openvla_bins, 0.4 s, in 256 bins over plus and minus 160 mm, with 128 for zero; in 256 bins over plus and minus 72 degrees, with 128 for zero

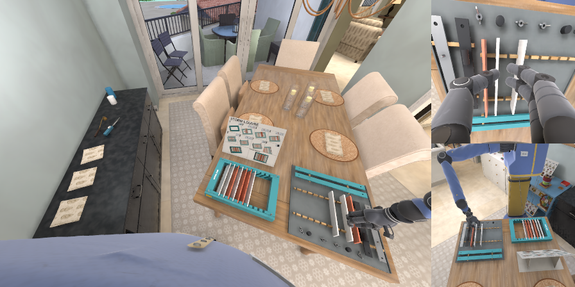R 739 423 771, -10 62 78, -93 -34 16, 12, tips 0 -18 177, 15 17 178, -15 16 178. Base. Camera 973, -1 -65 -76

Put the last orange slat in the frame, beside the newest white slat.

156 146 136 126 131 125 20 128 128 128 128 128 128 128 128 128 128 128 128
